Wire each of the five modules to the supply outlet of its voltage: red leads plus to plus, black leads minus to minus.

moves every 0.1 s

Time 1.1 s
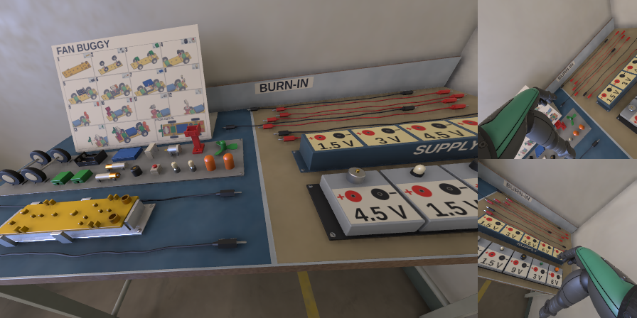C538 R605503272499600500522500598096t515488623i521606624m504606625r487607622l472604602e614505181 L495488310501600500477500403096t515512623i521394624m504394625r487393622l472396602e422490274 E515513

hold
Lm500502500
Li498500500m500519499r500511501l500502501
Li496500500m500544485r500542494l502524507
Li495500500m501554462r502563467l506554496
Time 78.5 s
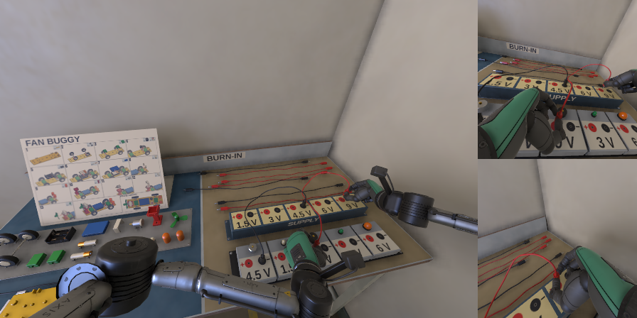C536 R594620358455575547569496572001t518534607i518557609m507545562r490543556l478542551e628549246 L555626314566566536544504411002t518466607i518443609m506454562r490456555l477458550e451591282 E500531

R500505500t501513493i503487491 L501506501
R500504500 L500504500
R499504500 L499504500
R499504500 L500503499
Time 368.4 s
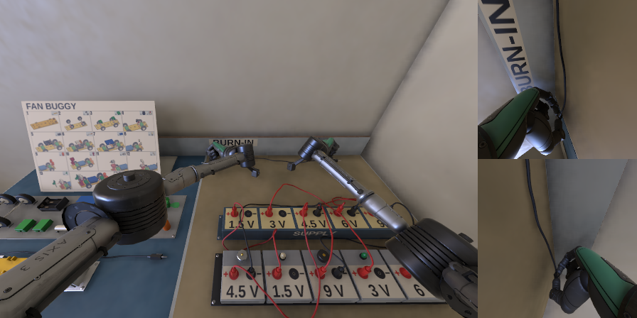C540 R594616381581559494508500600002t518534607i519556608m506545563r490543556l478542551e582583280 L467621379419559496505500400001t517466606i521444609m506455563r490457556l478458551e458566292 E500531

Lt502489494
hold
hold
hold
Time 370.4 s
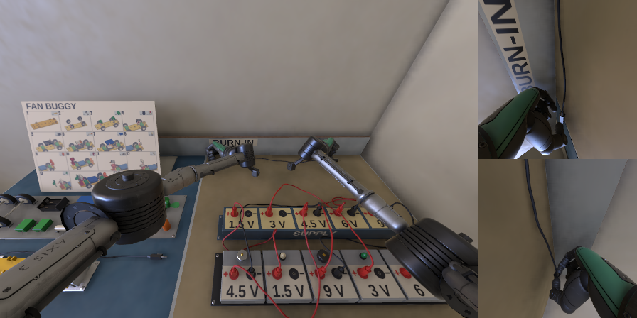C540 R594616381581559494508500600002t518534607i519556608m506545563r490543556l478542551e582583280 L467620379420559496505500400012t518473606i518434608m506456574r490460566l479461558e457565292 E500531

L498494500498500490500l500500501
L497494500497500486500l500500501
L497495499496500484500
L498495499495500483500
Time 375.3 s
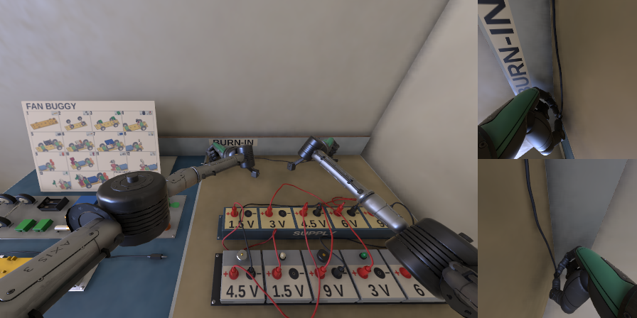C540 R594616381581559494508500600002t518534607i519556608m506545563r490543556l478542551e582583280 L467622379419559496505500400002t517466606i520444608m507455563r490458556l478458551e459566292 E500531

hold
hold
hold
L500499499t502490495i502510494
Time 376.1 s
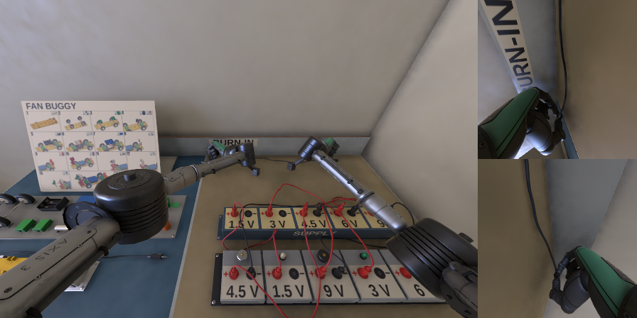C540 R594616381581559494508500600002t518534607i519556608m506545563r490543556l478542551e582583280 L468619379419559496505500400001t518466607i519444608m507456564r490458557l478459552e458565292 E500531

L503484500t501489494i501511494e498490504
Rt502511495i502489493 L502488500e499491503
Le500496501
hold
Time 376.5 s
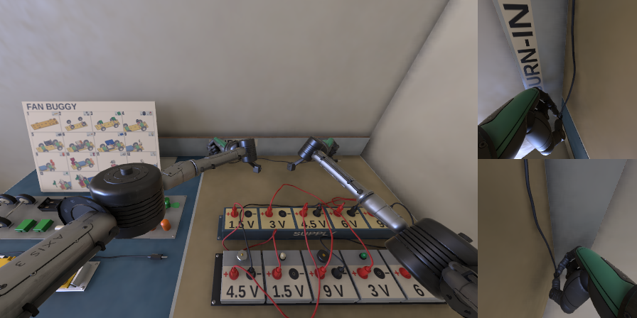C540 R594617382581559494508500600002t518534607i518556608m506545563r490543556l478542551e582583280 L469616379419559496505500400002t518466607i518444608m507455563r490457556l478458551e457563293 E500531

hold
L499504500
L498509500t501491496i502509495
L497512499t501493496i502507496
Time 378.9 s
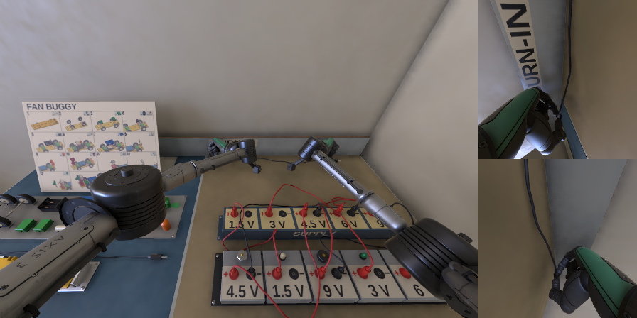C540 R594617382581559494508500600002t518534607i519556608m506545563r490543556l478542551e582583280 L469617380419559496505500400002t518466607i518444609m507455562r490456555l478458550e457564293 E500531

Ll500500501
hold
hold
R498496500t501513493i502488492 L502495499t502486492i503513492m500500501r500501500
R497492500t501514493i503487492 L504491499
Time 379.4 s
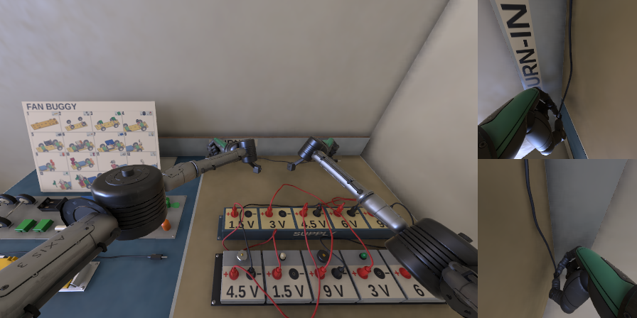C540 R594616382581559494508500600001t518534607i520556608m506545563r490543556l478542551e582583280 L469616379419559496505500400002t518466607i518444608m507455562r490456555l478458551e458563293 E500531

R495487500e503495503 L505487500t501485492
R495484500501501502500 L507485500500500498500
R495479499502502505500 L510479499500500495500
R495473498503502508500 L513474499499500492500i503514491
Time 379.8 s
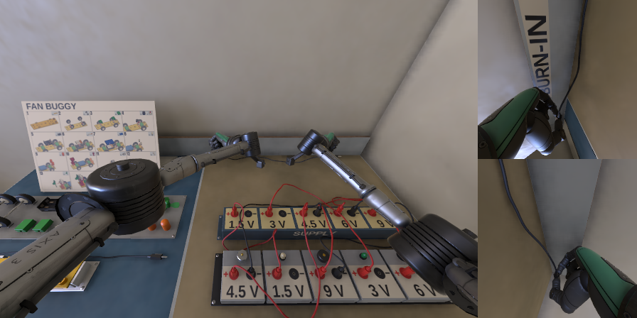C540 R591610381579562494509499600002t518534607i518556608m506545563r490543556l478542551e583581281 L472610379421561496505500400002t518466607i518444609m507455563r490457555l478458551e457560294 E500531

R499466495504503510500 L518467498499500489500e492481506
R503461493505503513500 L523462497500501486500e492479506
R508458490505504515500t502515491i503486490 L528458496500501484500t502484491i503515490
R512456488506504516500t502514492i503487491 L529456496499501483500t502485492i503514491
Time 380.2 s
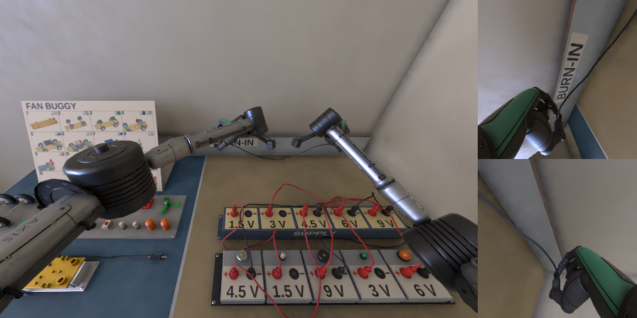C540 R592596379566575495513495599002t518534607i518556608m506545563r490543556l478542551e588579280 L481596379434575497503499400002t518466607i519444609m507455563r490457555l478458551e454553296 E500531

R514457487506504516500 L531457495499501483500
R515457487505504515500 L531457495499500483500
R514457487505504515500 L531457496500500483500e506472501
R514457487506504515500t501515492i503486491 L530457496500501484500e505465500
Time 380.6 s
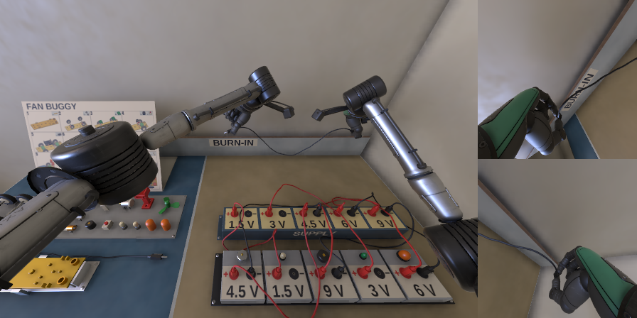C540 R596581375551586498519491598002t518534607i518556608m506545563r490543556l478542551e594575279 L493581377451587497502498400002t518466607i518444608m507455563r490457555l478458551e455544296 E500531

R514459488506505515500t501514493i503487492 L527460496500501485500t501484491i503515490e504466499
R512464489505504514500 L525464496499501484500e504472498
R510471491504504514500 L520471497499501485500t501485492i503514491e500477498
R508474493505503513500 L517474498500501485500e497481499
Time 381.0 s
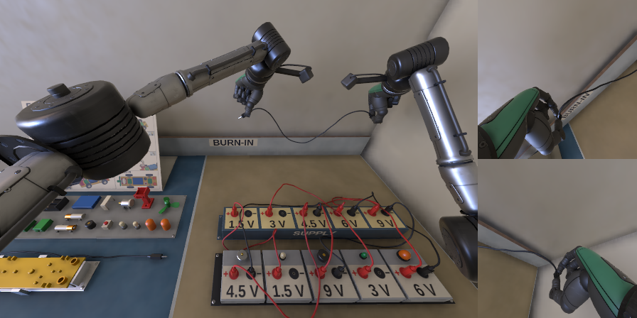C540 R601564370529596503528489595002t518534607i518556608m506545563r490543556l478542551e597571279 L506564376473596498500497400002t517466607i519444609m507455563r490457555l478458551e457532296 E500531

R506481494504503512500 L513481498500500487500e494486498
R505486495504503510500 L509486499500500489500
R503492497502502506500 L505493499499500493500
hold
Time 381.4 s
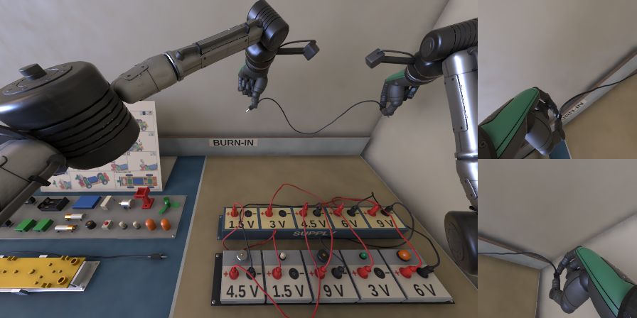C540 R603559368515599507533488594002t518534607i518556608m506545563r490543556l478542551e597570279 L511558375488599497499497400002t517466607i519444609m507455563r490457555l478458551e455528295 E500531

L500500500500500499500
R500500500500500500500
hold
hold
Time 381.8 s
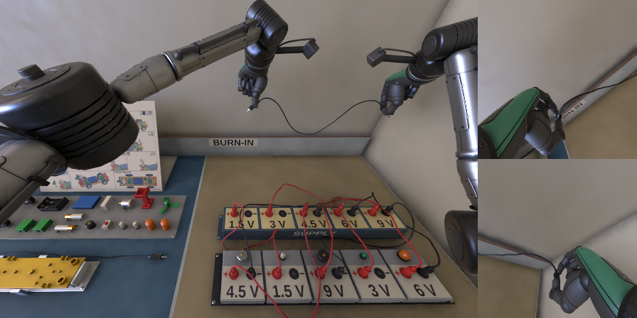C540 R603559368515599507533489594002t518534607i518556608m506545563r490543556l478542551e597570279 L511558375489599497499497400002t517466607i519444609m507455563r490457555l478458551e454528295 E500531

hold
B499502498
B496508494
B491516488
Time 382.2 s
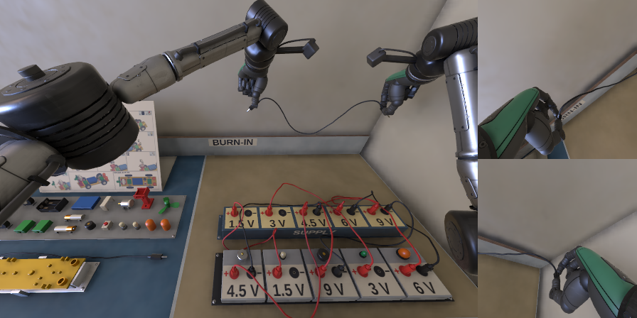C540 R603559368515599506533489594002t518534607i518556608m506545563r490543556l478542551e597570279 L511559375489599497499497400002t517466607i519444609m507455563r490457555l478458551e454528295 E500531

B487525483
B483533477
B480540472
B477546468
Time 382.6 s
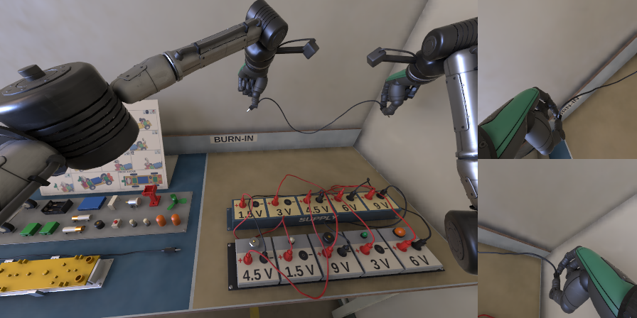C540 R603559368515599507533489594002t518534607i518556608m506545563r490543556l478542551e599570282 L511558375489599497499497400002t517466607i519444609m507455563r490457555l478458551e456528296 E500531

B475550465
B473553462
B472554461
B472555461
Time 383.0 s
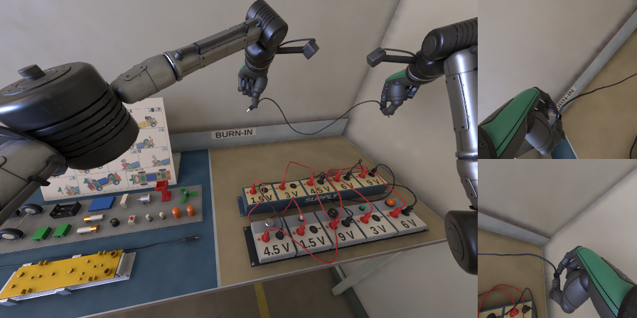C540 R603559368515599507533489594002t518534607i518556608m506545563r490543556l478542551e597570279 L511558375489599497499497400002t517466607i519444609m507455563r490457555l478458551e454528295 E500531

B473554462
B475552463
B477547466
B479542470
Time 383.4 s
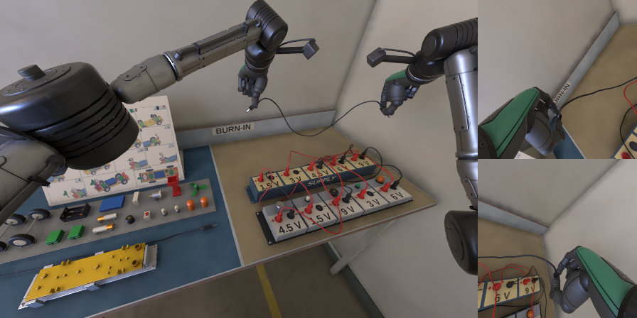C540 R603558368515599507533488594002t518534607i518556608m506545563r490543556l478542551e598570280 L511558375489599498499497400002t517466607i519444609m507455563r490457555l478458551e455528296 E500531

B481536475
B485529480
R501500501 B489520485
B494512491
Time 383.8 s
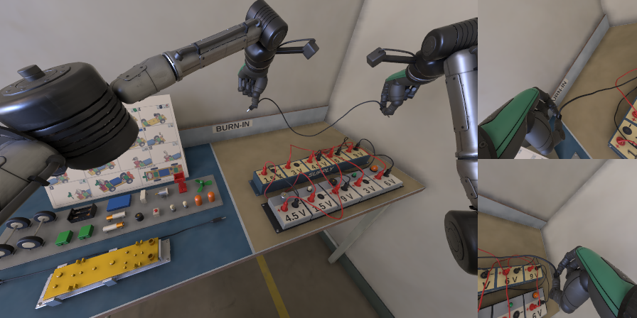C540 R603558368515599507533488594002t518534607i518556608m506545563r490543556l478542551e598570281 L511558375489599498499498400002t517466607i519444609m507455563r490457555l478458551e455529296 E500531

hold
hold
hold
hold
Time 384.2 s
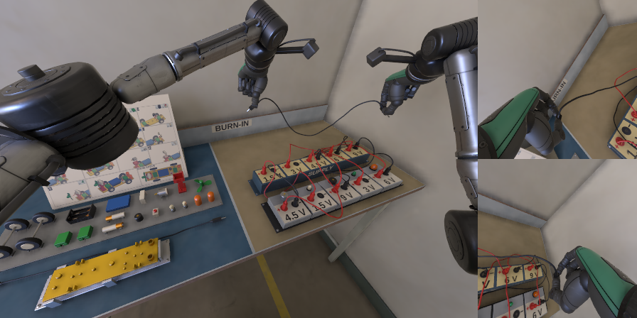C540 R603559368515599507533489594002t518534607i518556608m506545563r490543556l478542551e597570279 L511558375489599497499497400002t517466607i519444609m507455563r490457555l478458551e454528295 E500531

hold
hold
hold
hold
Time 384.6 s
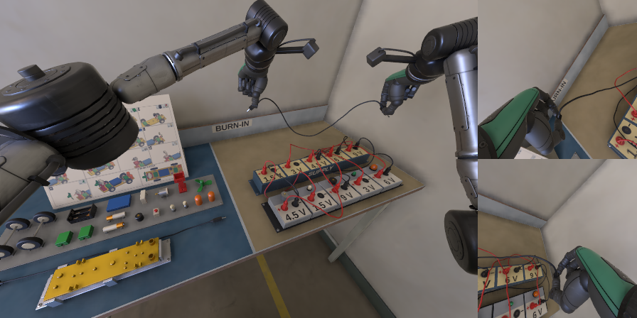C540 R603558368515599507533489594002t518534607i518556608m506545563r490543556l478542551e597570279 L511558375489599497499497400002t517466607i519444609m507455563r490457555l478458551e454528295 E500531

hold
hold
R502500500502501505500 L504500500500500495500
R506501500504503510500 L510502502500501490500
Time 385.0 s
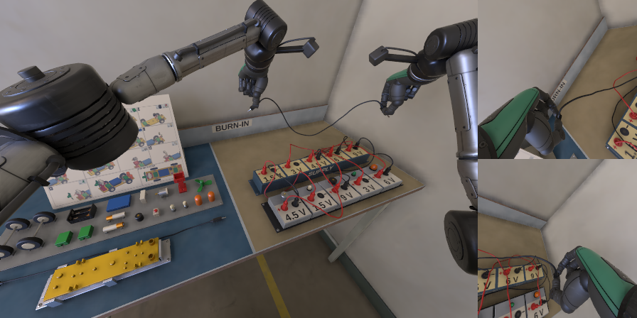C540 R603559368511599508534489593002t518534607i518556608m506545563r490543556l478542551e597570279 L512558375493600498499497400002t517466607i519444609m507455563r490457555l478458551e454529295 E500531

R510503501505504513500 L517504504500501486500
R512505502505504514500 L524505506500501484500
R515505503506504516500 L532506507499501483500e512504499
R517505502506504516500 L538506508499501482500e518499497
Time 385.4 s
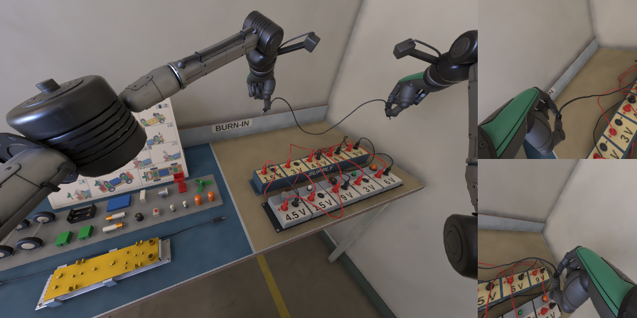C540 R607560369494599514541490591002t518534607i518556608m506545563r490543556l478542551e597573278 L522560377512599497497497400002t517466607i519444609m507455563r490457555l478458551e456532296 E500531

R518506500507504517500 L543505507500501482500t503483491i503516489e523497496
R517509496507504517500 L545506505500501481500t503480488i504518486e523502495
R512516490507505518500 L543512500500501480500t504478486i505521484e512510498
R506524483507505518500 L539519494500501480500t504475484i505523482e498514502
